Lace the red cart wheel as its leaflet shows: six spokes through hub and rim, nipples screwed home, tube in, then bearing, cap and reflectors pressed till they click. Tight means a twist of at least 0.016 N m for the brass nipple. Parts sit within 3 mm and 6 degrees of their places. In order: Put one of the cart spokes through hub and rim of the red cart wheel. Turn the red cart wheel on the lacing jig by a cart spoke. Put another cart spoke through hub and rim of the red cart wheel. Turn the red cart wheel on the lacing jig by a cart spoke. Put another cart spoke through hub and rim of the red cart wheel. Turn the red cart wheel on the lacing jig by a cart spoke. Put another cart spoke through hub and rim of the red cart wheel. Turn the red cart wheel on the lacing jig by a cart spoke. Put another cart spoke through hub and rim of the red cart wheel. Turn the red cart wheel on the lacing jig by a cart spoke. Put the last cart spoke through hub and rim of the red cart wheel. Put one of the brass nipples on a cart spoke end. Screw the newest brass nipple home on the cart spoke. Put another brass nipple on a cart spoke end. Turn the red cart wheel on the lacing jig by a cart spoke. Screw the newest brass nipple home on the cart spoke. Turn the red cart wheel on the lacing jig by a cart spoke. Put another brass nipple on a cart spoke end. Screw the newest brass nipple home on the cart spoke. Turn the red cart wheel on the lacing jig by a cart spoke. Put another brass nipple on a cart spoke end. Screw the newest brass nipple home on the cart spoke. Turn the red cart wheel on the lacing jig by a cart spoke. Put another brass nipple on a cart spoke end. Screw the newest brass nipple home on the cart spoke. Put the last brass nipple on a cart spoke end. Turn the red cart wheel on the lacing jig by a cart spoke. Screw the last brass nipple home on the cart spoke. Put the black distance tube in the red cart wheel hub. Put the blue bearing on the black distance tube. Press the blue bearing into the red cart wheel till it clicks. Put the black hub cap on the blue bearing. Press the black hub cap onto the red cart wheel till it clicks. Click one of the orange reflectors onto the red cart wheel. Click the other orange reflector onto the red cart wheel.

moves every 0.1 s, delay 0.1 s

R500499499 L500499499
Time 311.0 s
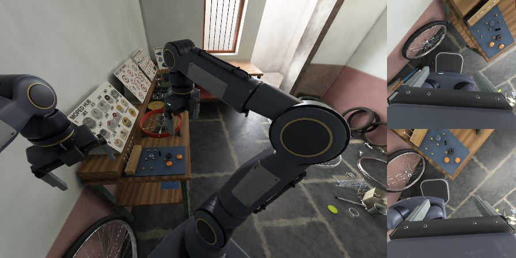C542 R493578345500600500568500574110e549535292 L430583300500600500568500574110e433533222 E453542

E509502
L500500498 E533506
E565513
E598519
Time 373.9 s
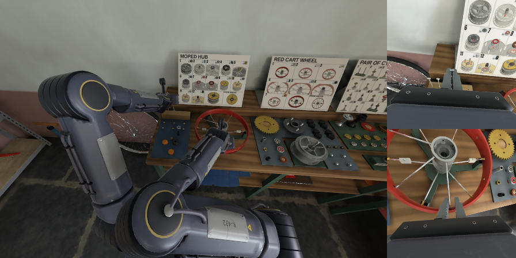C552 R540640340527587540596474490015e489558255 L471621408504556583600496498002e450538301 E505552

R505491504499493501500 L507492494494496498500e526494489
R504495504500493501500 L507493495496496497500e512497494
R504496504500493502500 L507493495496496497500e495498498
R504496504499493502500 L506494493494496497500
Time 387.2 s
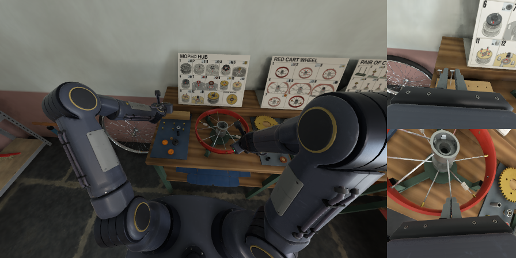C552 R557649343504587549587473540002e543531274 L460640411506550586600500493016e426555314 E505552

R482501488500518500500e403524485
R482501489500518500500e404536480
R481500490500518501500e413545476
R481500492499518501500
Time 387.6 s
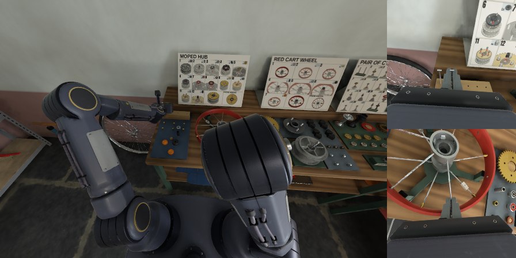C552 R549649341518587547595472516002e504544266 L460640411507550586600500492002e426555314 E505552

R481500493499518501500
R481500495500518501500
R482500497500517500500
R488500498500511500500
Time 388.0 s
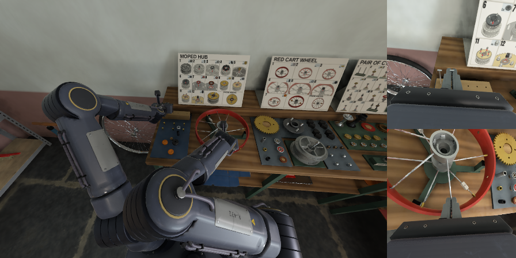C552 R541649339529587541596473491002e484565257 L460640411507550586600499492002e426555314 E505552

hold
hold
hold
R500500497500500501515 L500489499
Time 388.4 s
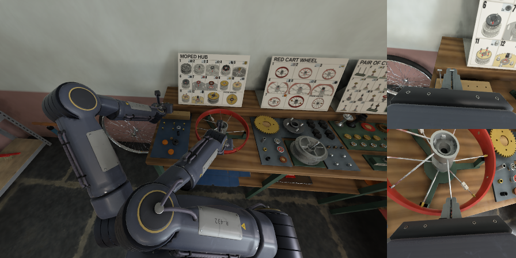C552 R539649340531587539595472485002e482567256 L460640411507550586600499492002e426555314 E505552

R500500497500500501513 L500478499
L500466499
R500498497 L501461498
R501488499499498501500 L504466495497498500500
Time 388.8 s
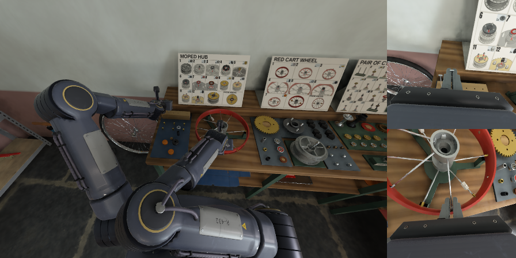C552 R539648340531587539595473485015e482567256 L460627411507550586600499493002e429547307 E505552

R503475501499495501500e509486496 L509476492493495498500e536476482
R505472504499493502500e512482497 L512481492492494497500e541479483
R505482504499493502500e514481502 L511486492493495497500e533486487
R505490505500492502500e516479507 L510490492494495496500e522491490
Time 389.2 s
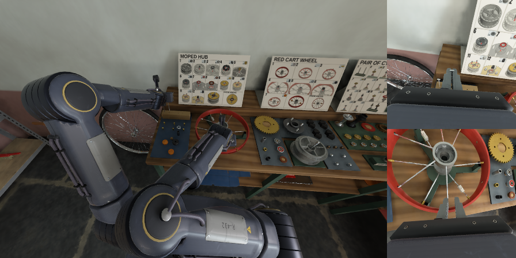C552 R541639341525588540597475494015e488559256 L464619408503559581600495500002e443538300 E505552

R505494505500491502500 L509492493494495496500e508495494
R506495505499490502500 L511492492493494496500e498498497
R508496507499487503500 L515493489490493495500e494500499
R510497509499484504500 L519495486487491494500
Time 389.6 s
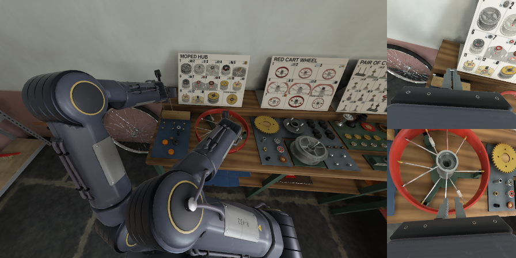C552 R543637343517589542597478507015e498549260 L468616406500565576599490508002e444537298 E505552

R511498510498483504500 L523498486486491494500
R510497511498482504500 L525500487486491494500
R510497510498482504500 L525503488486490493500
R510497509498482504500 L525504488486490493500
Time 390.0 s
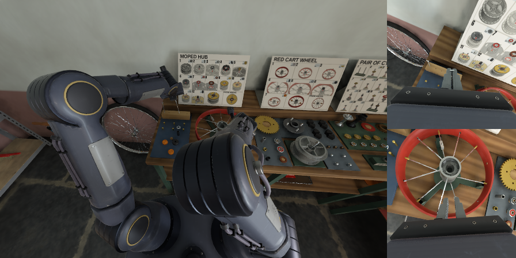C552 R547636349499591541592485536015e517537269 L479616400498581558595484527002e446539301 E505552

R510497510499482504500e539489520 L526507489486491493500
R510497510499482505500e536493520 L526508490486490493500
R510497510498482505500 L526509490486490493500
R510497510498482504500 L526508489486491493500
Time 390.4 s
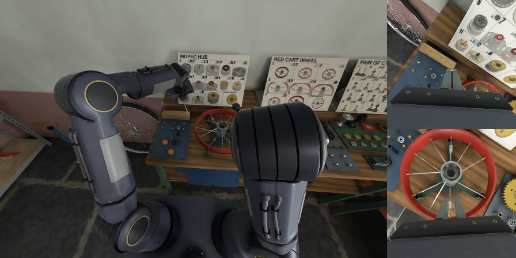C552 R551635353484592537582491557015e533534278 L489619396499591542589481542002e451543308 E505552

R509499510498483504500 L526508489486491494500
R509501510498483504500 L526508489486490494500
R505508511499484504500 L526509490487490494500
R500515511499486504500 L526508490486490493500
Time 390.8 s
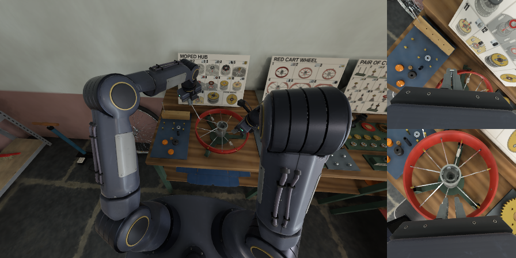C552 R555637358469591527562498579015e543536287 L501623391504598520579484560002e458549315 E505552

R495522510499492502500e503516527 L525508490486491493500
R492524508e495514521 L525509490487491493500
R493515503e496508512 L525509489487490493500
R497504500 L524509490486490493500
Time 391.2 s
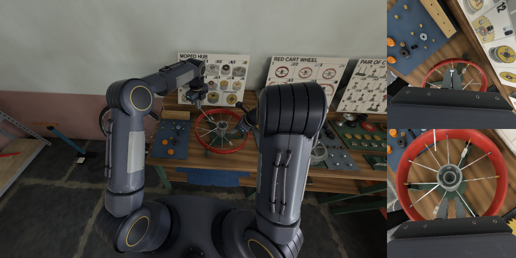C552 R553645362465591523556500583015e544541296 L513627387513599501567491573002e463556321 E505552

L522513490487491494500
L519517490489492494500
L515516490492494496500
L511513491494496497500
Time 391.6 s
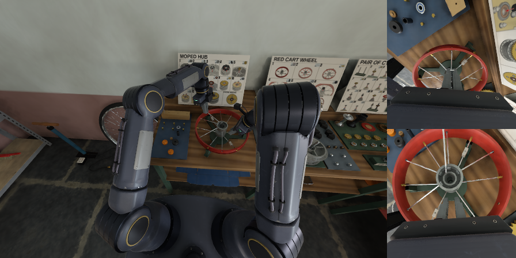C552 R552645362465591524556500583015e544541296 L521634383522597486558499582002e466564326 E505552

L507507494
hold
hold
hold
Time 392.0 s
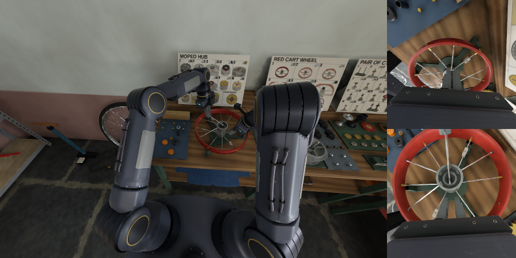C552 R552645362465591524556500583015e544541296 L523636382523596484557500583002e467565327 E505552

hold
hold
L498499499
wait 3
R498498501 L501502499
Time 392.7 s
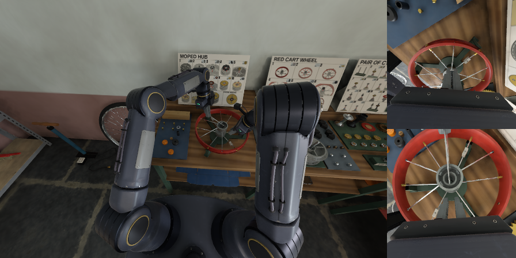C552 R552645362465591524556500583015e544541296 L523636382523596484557500583002e467565327 E505552

R496497502 L502504498
R495498502500501500500 L502503497
R495498502 L502501497
R497498501 L503500497
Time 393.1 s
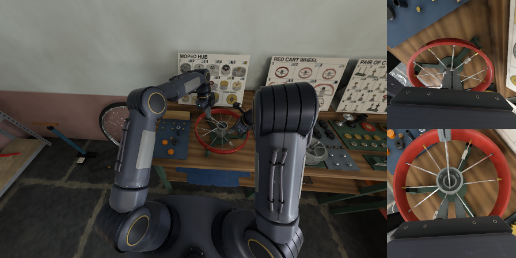C552 R551645363466591524557500582015e543541296 L524637382523596484557500582002e467565327 E505552

L503500497
L503500497
L503500497
L503501496
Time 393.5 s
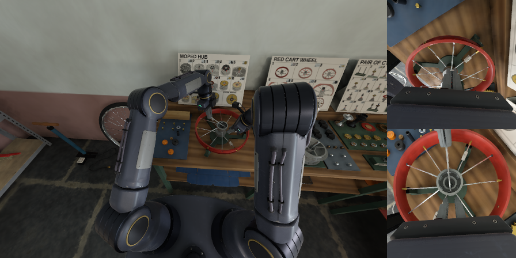C552 R550645363466591524557500582015e542541296 L525638381523596484557500582002e468565327 E505552

L504501496
hold
hold
hold
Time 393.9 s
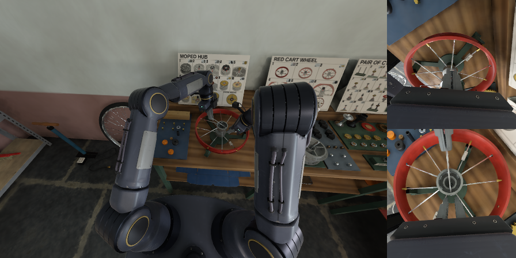C552 R551645363466591524557500582015e542541296 L526638380523596484557500582002e468565327 E505552

L506502494
L512504490499500499500
L516505488499501499500
L516504489
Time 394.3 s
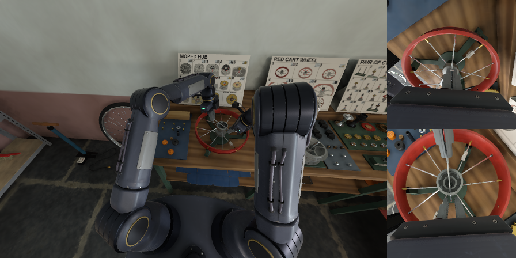C552 R551645363466591524557500582015e542541296 L531640377524596483557500582002e470565326 E505552

L513503491
R499499499 L507502494499500499500
L503501497
hold
